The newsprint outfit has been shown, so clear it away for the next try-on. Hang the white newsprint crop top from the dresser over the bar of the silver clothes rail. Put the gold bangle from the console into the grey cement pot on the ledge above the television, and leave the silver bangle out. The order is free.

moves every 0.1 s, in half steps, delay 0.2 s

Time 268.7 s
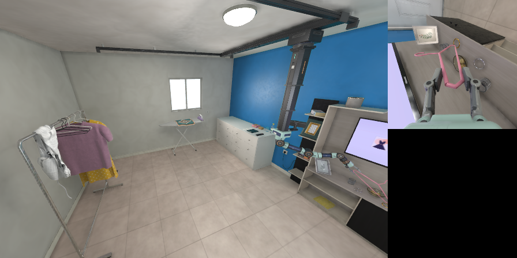C520 R980770570551563442458578547044e883741639

R504528498497502500500
R503526497
R503524500
R503518500
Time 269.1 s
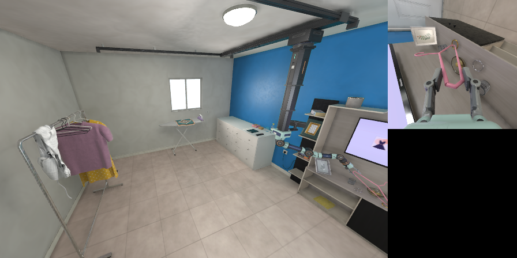C520 R981776569550563440458578547044e884738640

R500512500
R499506501503500503500
hold
hold
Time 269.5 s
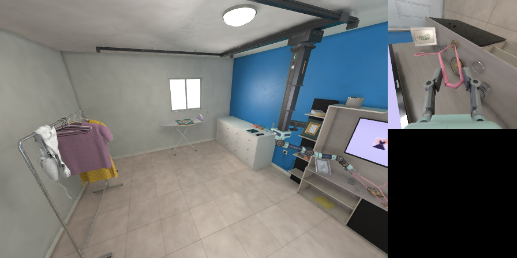C520 R981779569550561439459579546044e885736639

hold
R489508512
R481510523
R476514535503502503500
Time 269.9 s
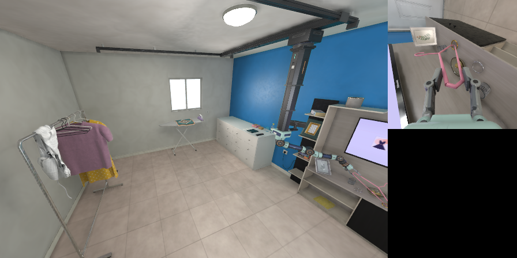C520 R982779569550562439459579546044e884740640

R475512539
R477506539506502505500
R477504539507504507500
R479502540
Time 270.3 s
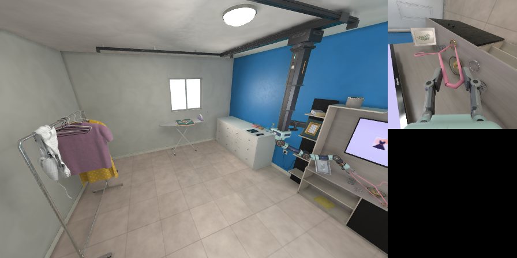C520 R977780576550561438460580546044e879758645

R480504542506504505500
R480502542506504505500
R480502542506504505500
R480500539506504505500
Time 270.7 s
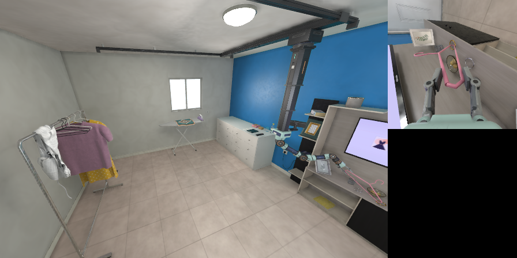C520 R973780585548561437461579547044e877766651

R482502537506504505500
R483500539
R480500539507504504500
R480500539507504504500
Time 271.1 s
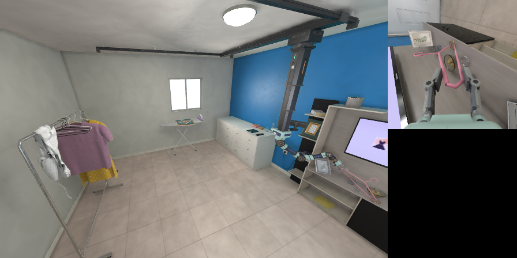C520 R969780593545562436462578549044e875771655

R480500539
R482502540506504505500
R482500540
R483500536506504505500
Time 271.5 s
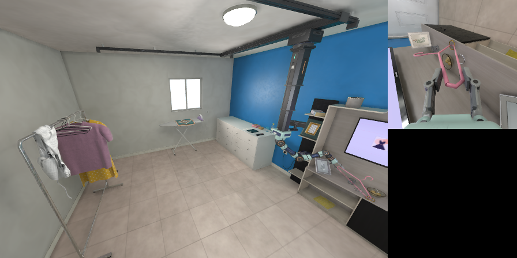C520 R965779601544563436462577551044e873775660

R484500532
R488502522506502503500
R493502510
hold
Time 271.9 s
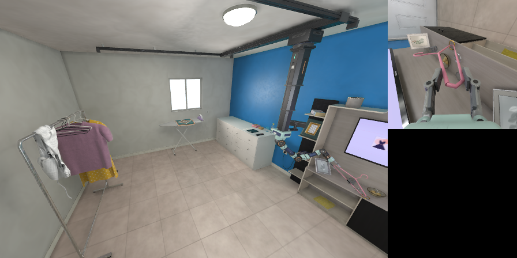C520 R961778609542564435463577552045e872778663

hold
hold
R503502517504504504500
R508500532504508504500
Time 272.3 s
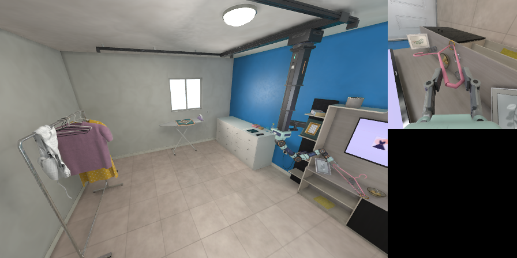C520 R961778609542564435464577553045e872778663

R513498542506510503500
R513498542506510503500
R511498541506510503500
R511500541506508503500
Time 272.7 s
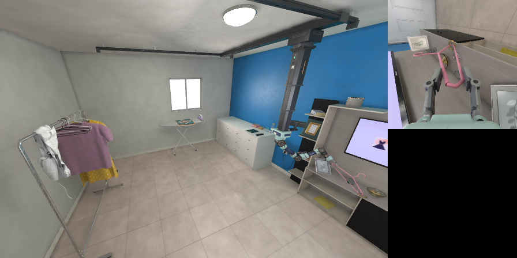C520 R963778616537564433467577555045e875775668

R511500541506508503500
R511498541506510503500
R507500542506508503500
R502500542507504501500
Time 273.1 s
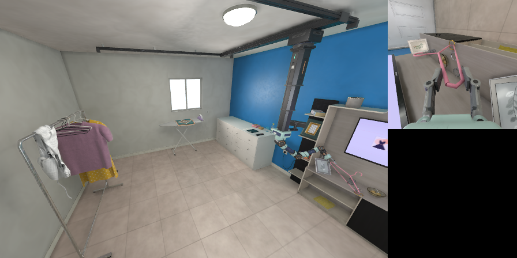C520 R966778625531565430471576558045e879771673

R494502541
R489502541506502503500
R486502542
R486502542
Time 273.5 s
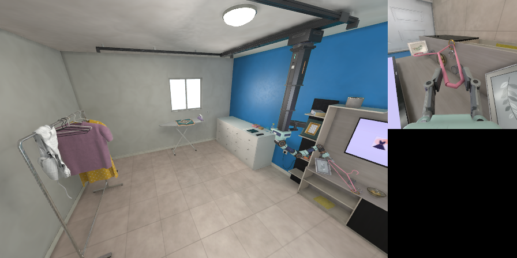C520 R966777634529565430473576559045e879771678

R487502540
R489502541
R487502543
R487502540504502501500
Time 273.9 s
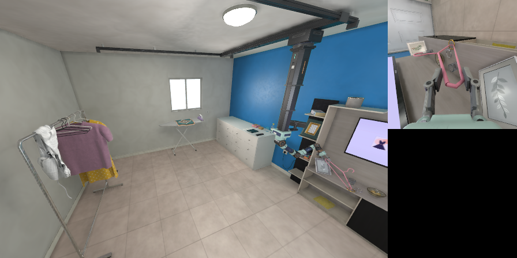C520 R963777643528565430473576560045e878773682

R489502536
R491500530
R495500517
R497502506
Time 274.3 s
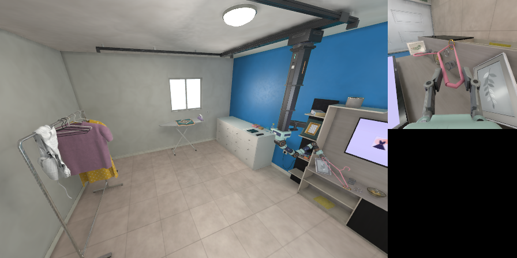C520 R960777651528565430474576560045e876774686

hold
hold
R489502512506496503500
R477500525506494503500
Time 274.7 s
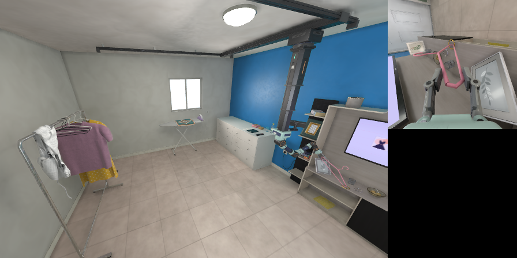C520 R960777653528565430474576560045e876775687

R470502532504492501500
R470502532503492503500
R471502531504492504500
R471500531506492503500
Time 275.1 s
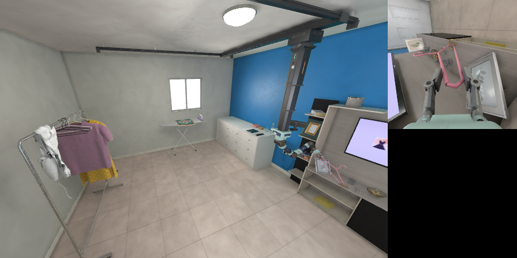C520 R954777659532565431470576558045e871780689

R470502532504492501500
R469502531503492503500
R470502529503492503500
R471502531503492503500
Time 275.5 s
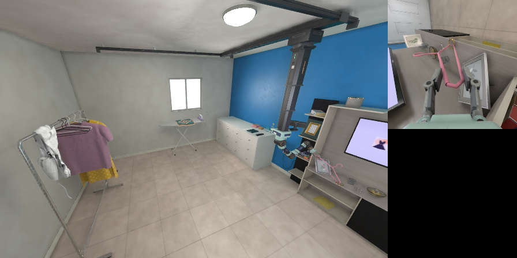C520 R948777666536566434466576556045e866784692

R470502529503492503500
R470500529504492504500
R470500529506492503500
R473500526504492501500
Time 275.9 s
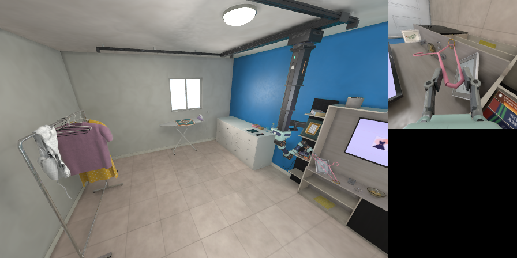C520 R941777672540566436463576554045e861788694

R484494515
R496484502501498501500
R500480500497500497500
R495482506493500496500
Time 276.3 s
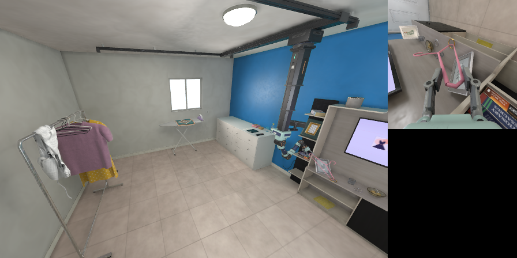C520 R937776676542566438460575553044e859789695

R488488513491500495500
R489490515491500492500
R495496509
hold
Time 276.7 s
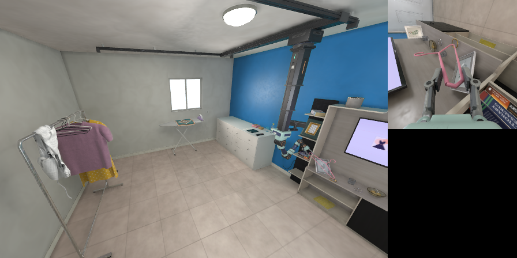C520 R935772678545561435463579549044e857790697

hold
R504486481497498500500
R507470460494498497500
R512454437494496495500
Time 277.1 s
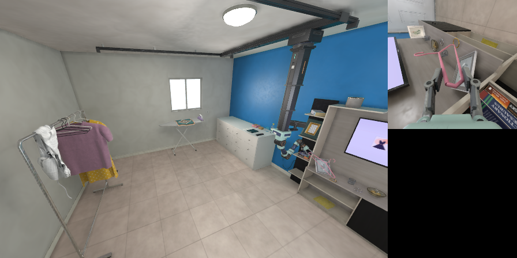C520 R935771677546560435463580548044e858790697

R514444426494494495500
R514438420494494495500
R514438417494494495500
R514438417493494493500
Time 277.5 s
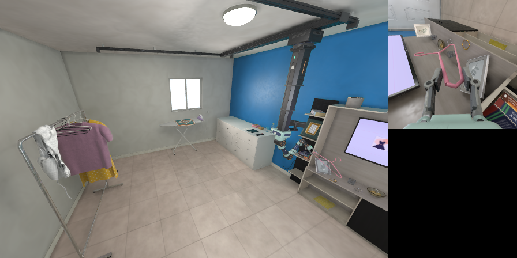C520 R938760661550557435464582544044e863787690

R514438417493494493500
R514438417493494493500
R514436417493494493500
R510432419491496492500
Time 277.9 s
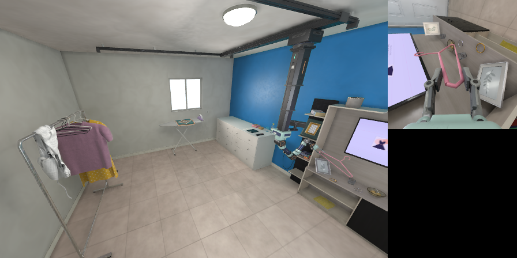C520 R941746643556552436465585539044e870782680

R506430423491496492500
R500424429491494492500
R495418435491494489500
R489414441490496488500
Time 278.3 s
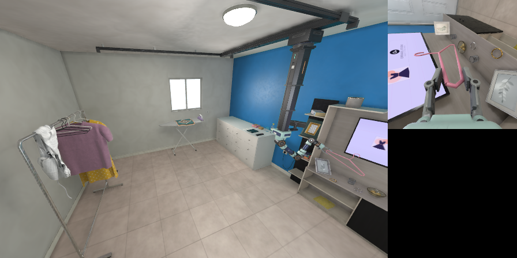C520 R943731626562546436468589532044e876774668

R485412445488496489500
R482410445488496489500
R484408444490496488500
R484408444490496488500
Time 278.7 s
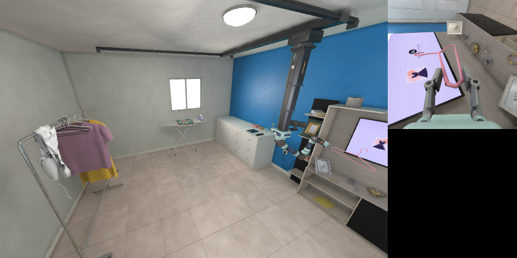C520 R940711613567536435474593525044e880764657

R484408447488496489500
R483410451488496489500
R480408457490496488500
R479404464491498489500
